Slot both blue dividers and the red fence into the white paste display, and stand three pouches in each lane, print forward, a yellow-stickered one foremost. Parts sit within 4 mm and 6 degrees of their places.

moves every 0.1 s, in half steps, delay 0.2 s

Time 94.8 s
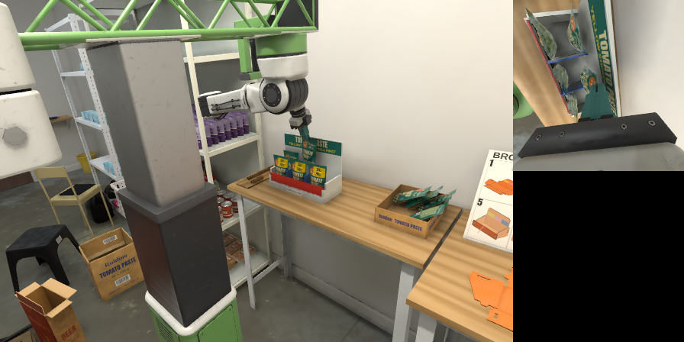C522 R546598567526593525567464565002e451544531

hold
hold
hold
hold
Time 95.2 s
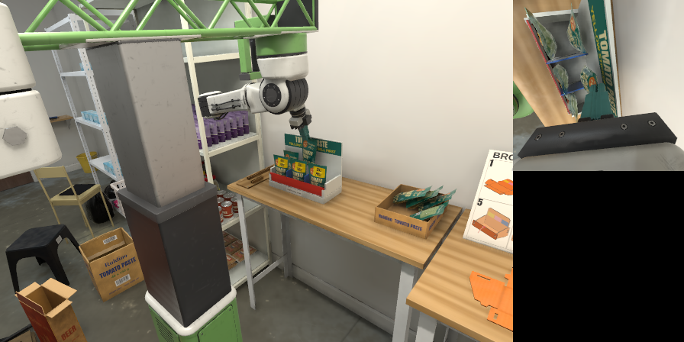C522 R546598567526593525567464565002e451544531

hold
hold
hold
hold
hold
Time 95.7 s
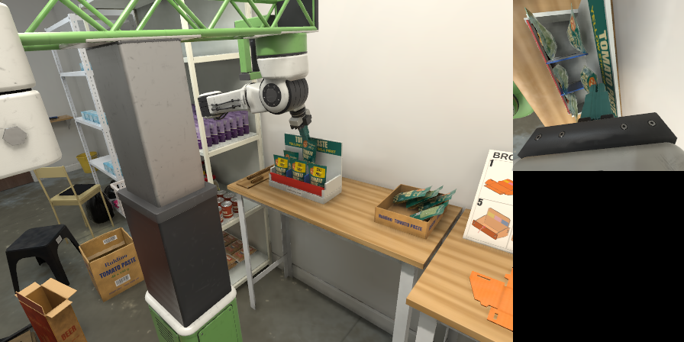C522 R546598567526593525567464565002e451544531

hold
hold
hold
hold
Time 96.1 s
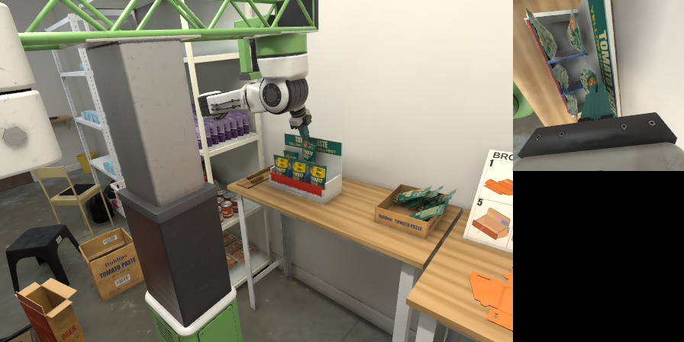C522 R546598567526593525567464565002e451544531

hold
hold
hold
hold
hold
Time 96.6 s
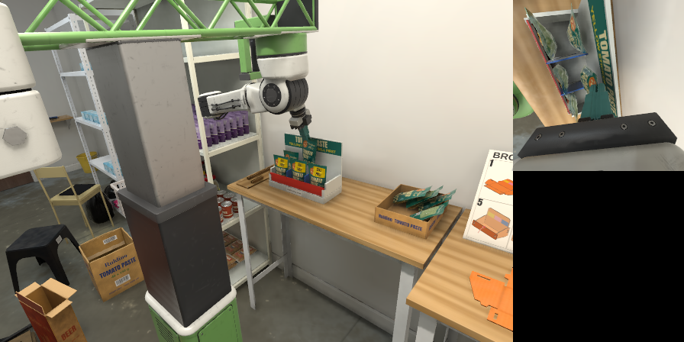C522 R546598567526593525567464565002e451544531

hold
hold
hold
hold
hold
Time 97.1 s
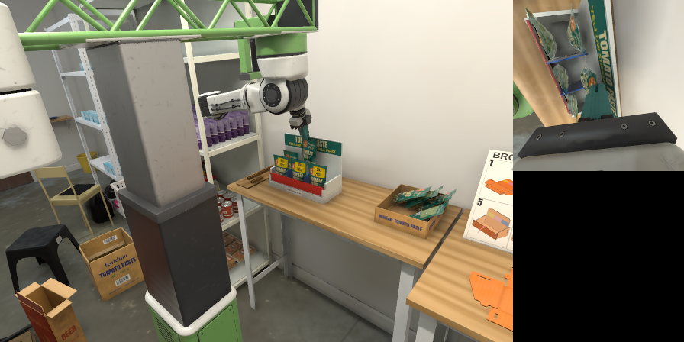C522 R546598567526593525567464565002e451544531

hold
hold
hold
hold
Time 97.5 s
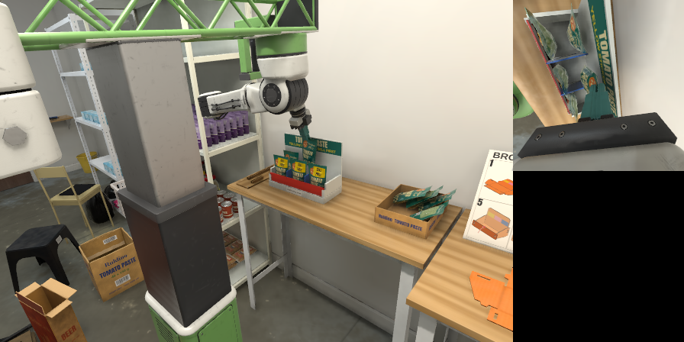C522 R546598567526593525567464565002e451544531

hold
hold
hold
hold
hold
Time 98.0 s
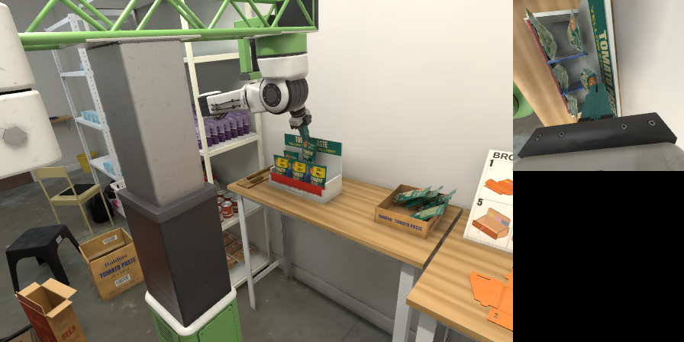C522 R546598567526593525567464565002e451544531

hold
hold
hold
hold
hold
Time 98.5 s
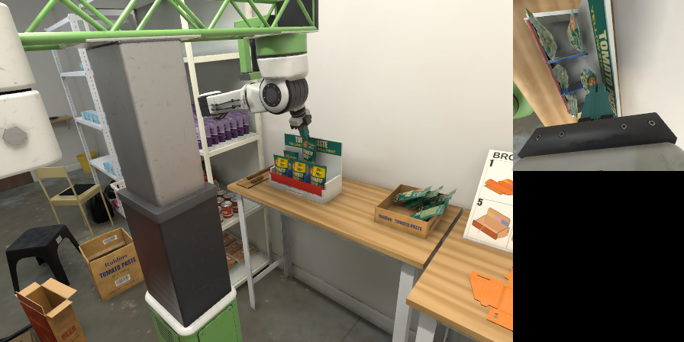C522 R546598567526593525567464565002e451544531

hold
hold
hold
hold
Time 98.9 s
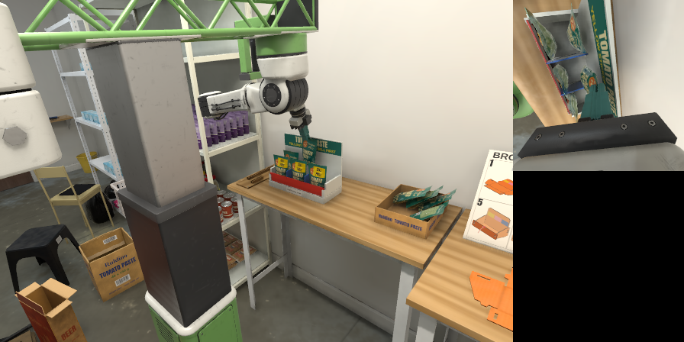C522 R546598567526593525567464565002e451544531

hold
hold
hold
hold
hold
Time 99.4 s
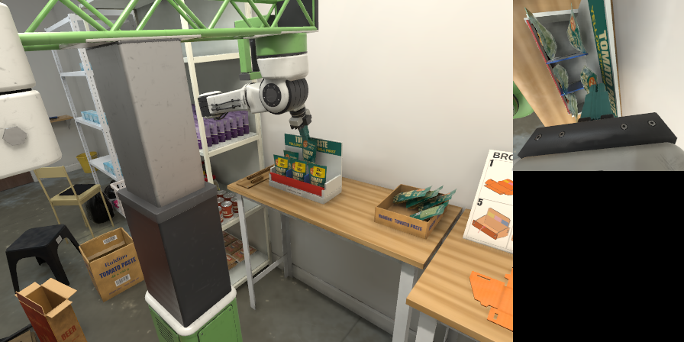C522 R546598567526593525567464565002e451544531

hold
hold
hold
hold
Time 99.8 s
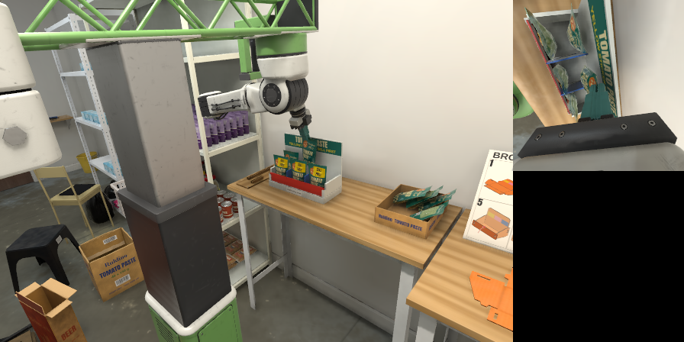C522 R546598567526593525567464565002e451544531

hold
hold
hold
hold
hold
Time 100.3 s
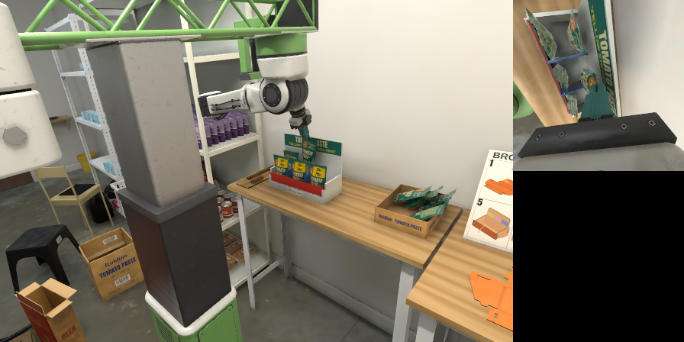C522 R546598567526593525567464565002e451544531

hold
hold
hold
hold
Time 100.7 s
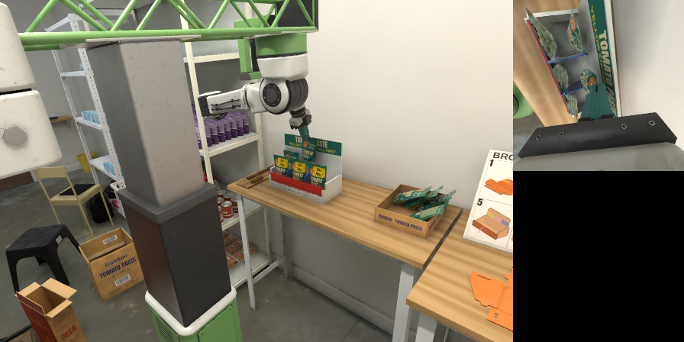C522 R546598567526593525567464565002e451544531

hold
hold
hold
hold
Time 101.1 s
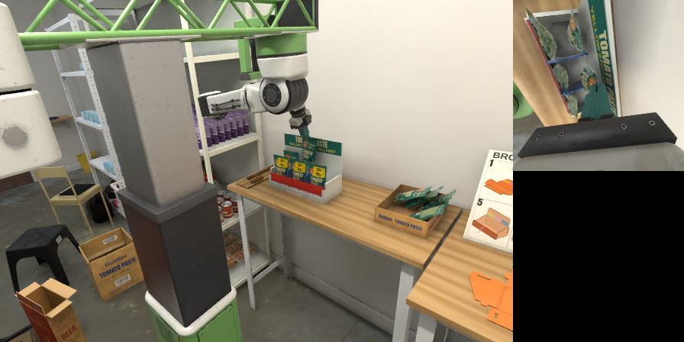C522 R546598567526593525567464565002e451544531

hold
hold
hold
hold
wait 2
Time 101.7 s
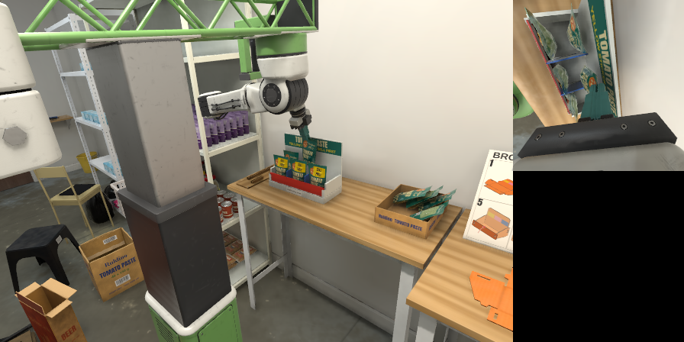C522 R546598567526593525567464565002e451544531

hold
hold
hold
hold
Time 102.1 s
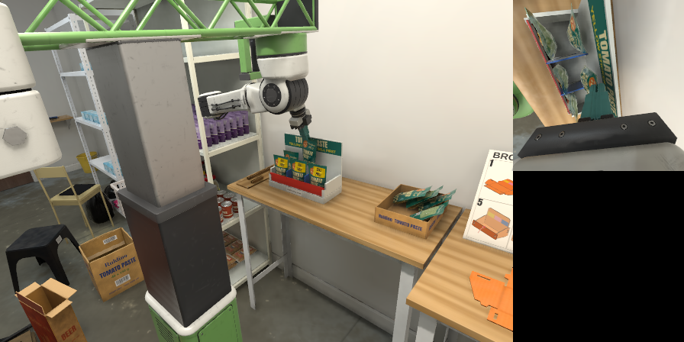C522 R546598567526593525567464565002e451544531

hold
hold
hold
hold
hold
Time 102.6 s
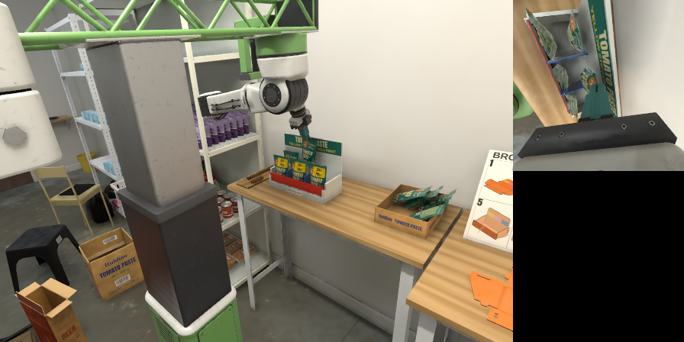C522 R546598567526593525567464565002e451544531

hold
R500514502
R499534508
R498560512
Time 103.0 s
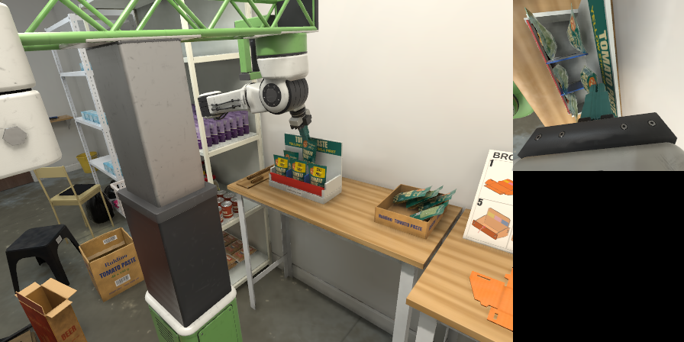C522 R546598567526593525567464565002e451545531

R498578512
R499578508
R498566502
R498542500
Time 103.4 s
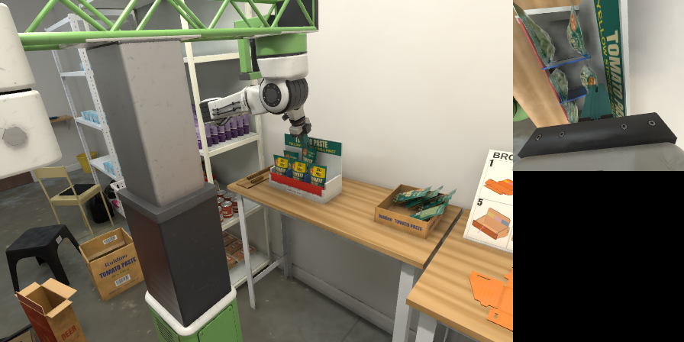C522 R545612570526593525567464565002e452554529

R498520502500500500500
R497508505
R493504507
hold
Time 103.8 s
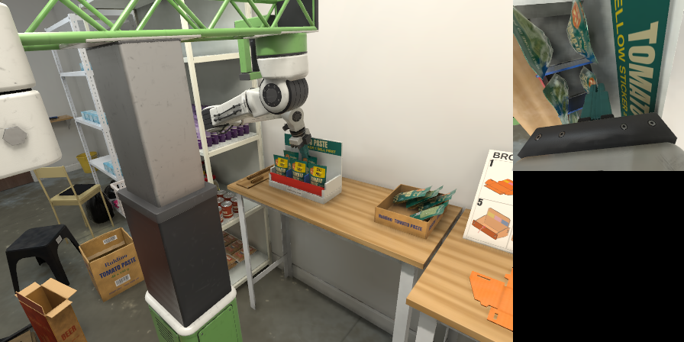C522 R545620571526593525567464565002e452557528

hold
hold
hold
hold
hold
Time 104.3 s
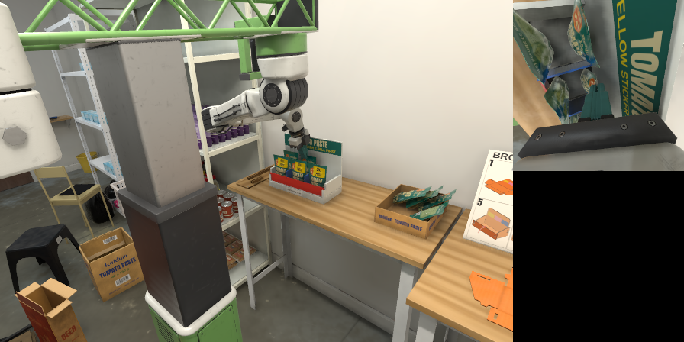C522 R544621571526593525567464565002e452557528

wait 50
R500500500500500500523
hold
hold
hold
hold
hold
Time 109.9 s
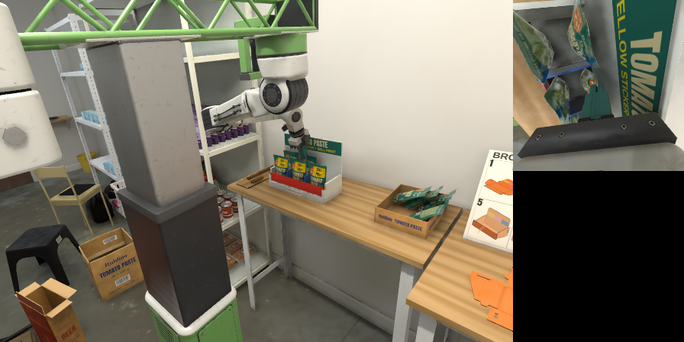C522 R544621571526593525567464565008e452557528

hold
hold
hold
R498492498
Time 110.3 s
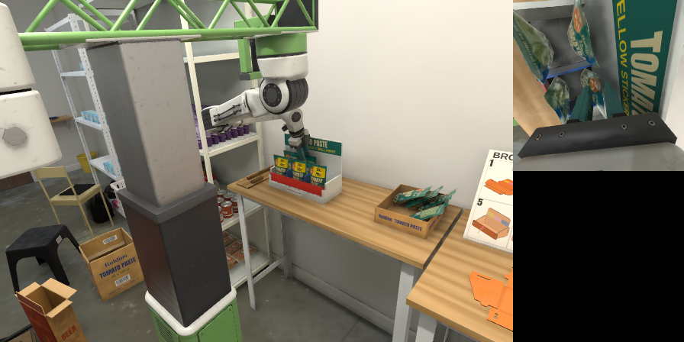C522 R544621571526593525567464565025e452557528

R497482496
R504470485498496500500
R516460471494492501500e509476517
R533462452490484504500
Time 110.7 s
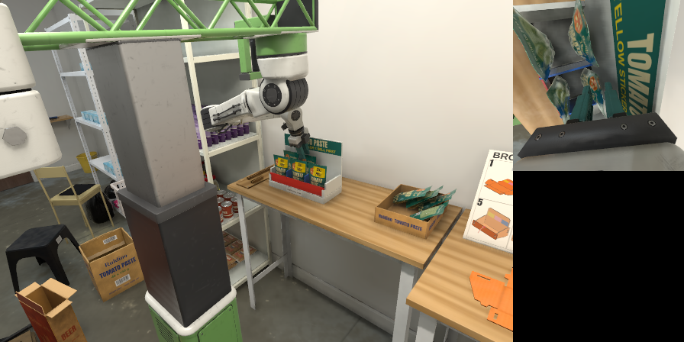C522 R544617570526593525566464566025e451556528

R548470433488476504500
R563482417487470504500
R570488410483466505500
R574492407483466507500
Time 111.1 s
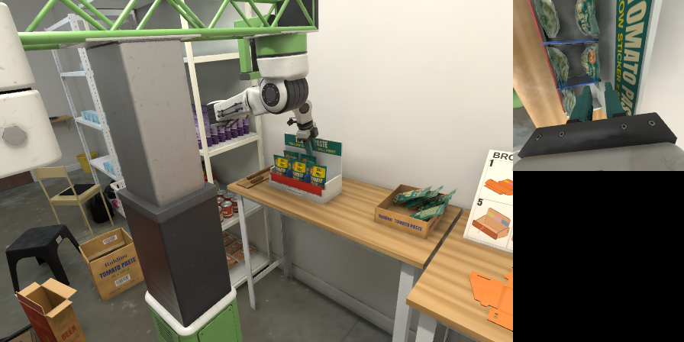C522 R554611557520596521555472578025e460554536

R574494407483466507500e610522551
R574496407485466507500e615522544
R574496409487464506500
R575498411491464508500e632514529
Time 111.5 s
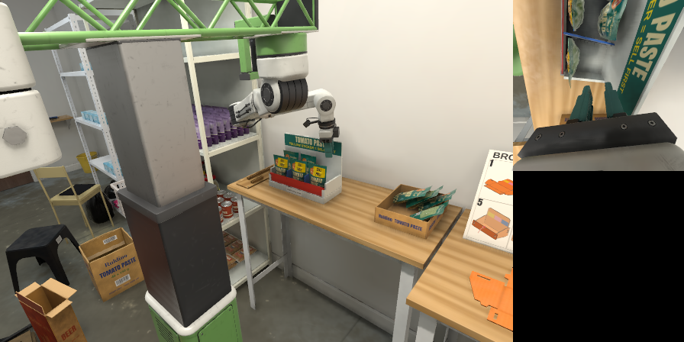C522 R570609537511599513534484593025e483559547

R577502413495464507500e643484530
R577504415499464508500e654462524
R580506416502464510500e662454510
R580508416504466510500e663458492
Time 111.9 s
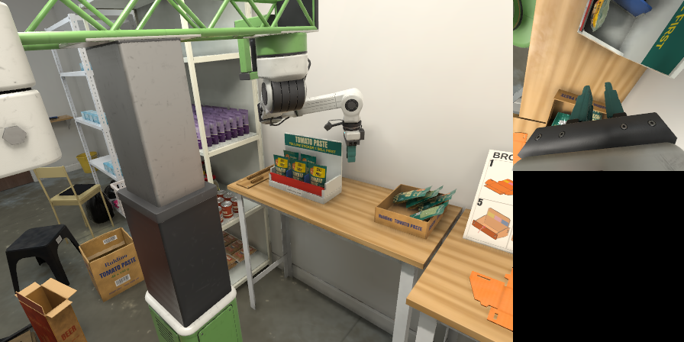C522 R587610518502599511509489599025e515557553

R580508416504466510500e656470473
R578506416506464509500e647478458
R578506416507464507500e639478445
R580508416509466505500e627492433
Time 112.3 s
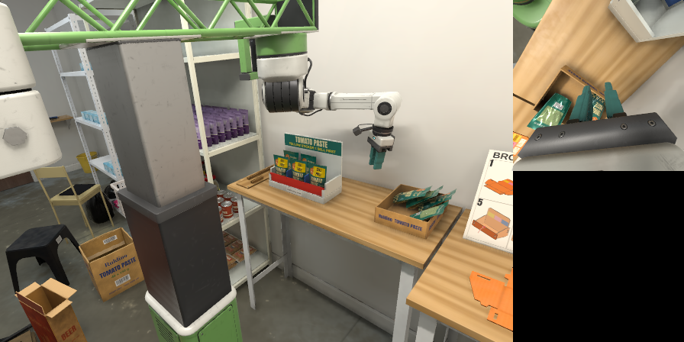C522 R604611500491599513484485598025e549550548

R580506416511466504500e619500420
R579508414513466504500e613486413
R580508416514468502500e606476406
R580508418514468500500e593490398
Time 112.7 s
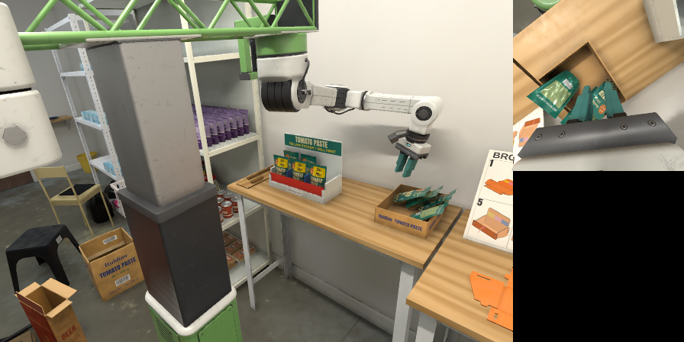C522 R622613481482597518460476589025e576548531

R578510418514468502500e581502390
R571516424514470502500
R560518434514474500500
R545518452510480498500
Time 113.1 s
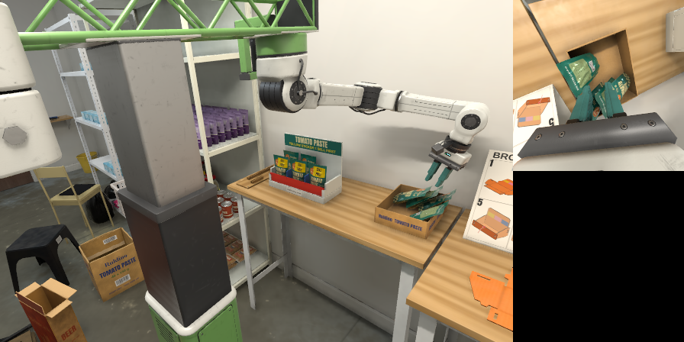C522 R638616464475594524441466573025e595547507

R528514471506488499500
R514508488
R505502495502498498500
hold
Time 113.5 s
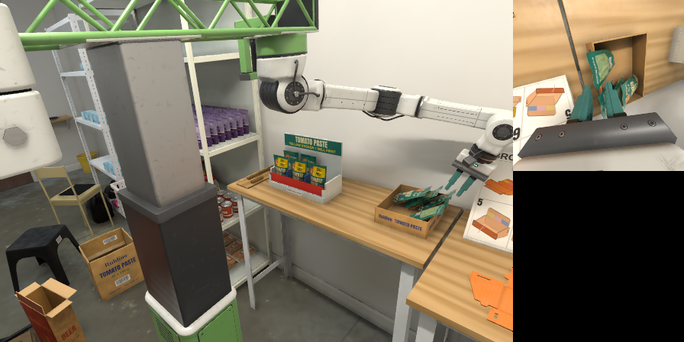C522 R645619457473593526434462565025e600549494

hold
R492510499
R483522497
R477536498
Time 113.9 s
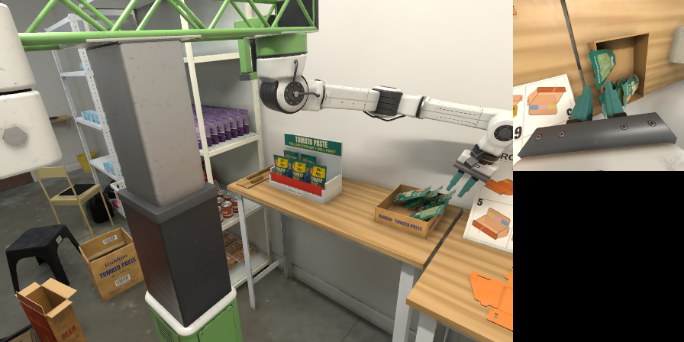C522 R645619456473593526433463564025e600549495

R473544498e491524508
R476548504e489520510
R483544509
R489532510
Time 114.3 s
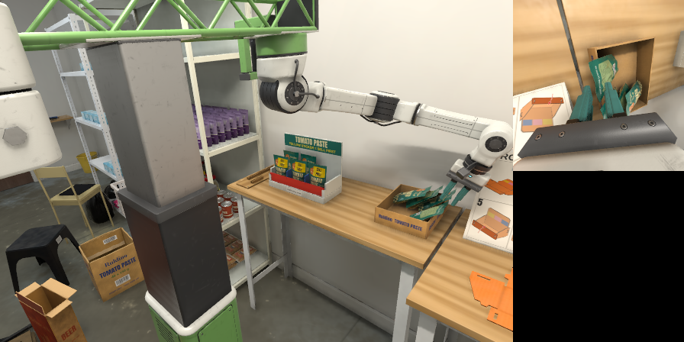C522 R640628456473593526433463564025e598554496

R493518505
R496508503
hold
R500500500
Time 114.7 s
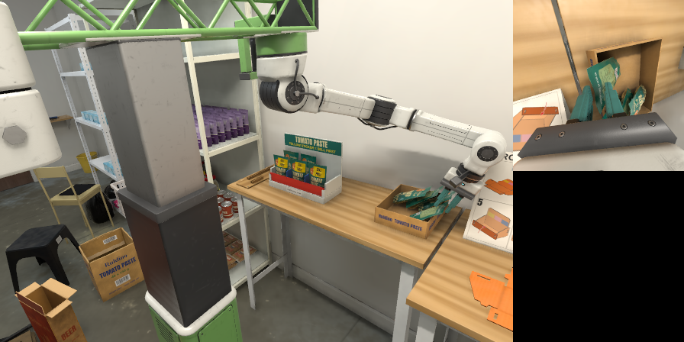C522 R638633458473593526433463564025e597557497

hold
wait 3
Re494522499
Re486540500
Re483546497
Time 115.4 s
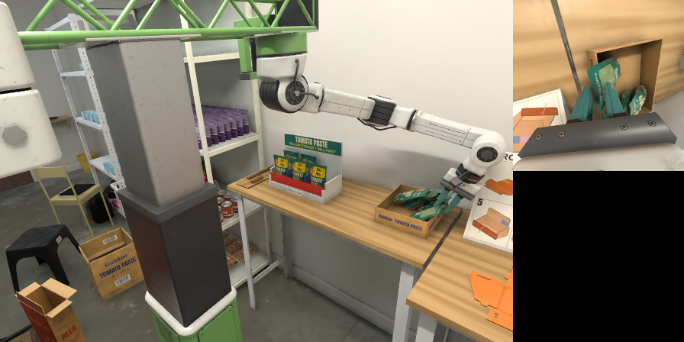C522 R638634458473593526433463564025e596558497

Re483546495
Re482548491
R500500500e482546489
Re481544485
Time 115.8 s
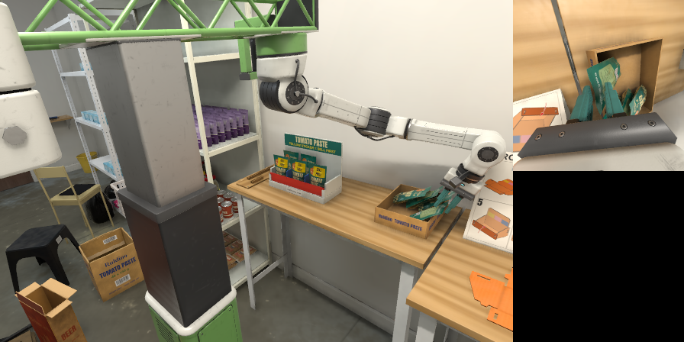C522 R638634458473593526433463564025e592568496

Re481540485
Re488530486
hold
hold
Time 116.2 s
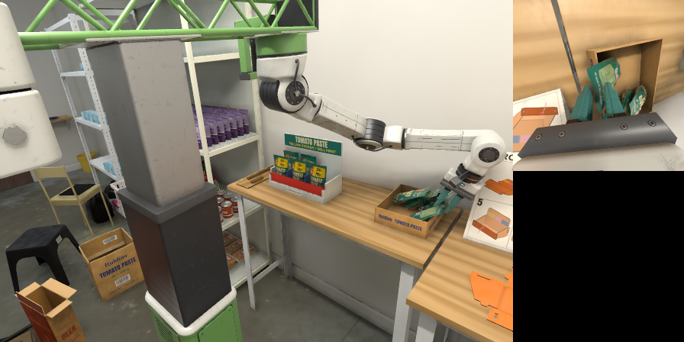C522 R638634458473593526433463564025e589577493

hold
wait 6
R500500500498500500497
hold
hold
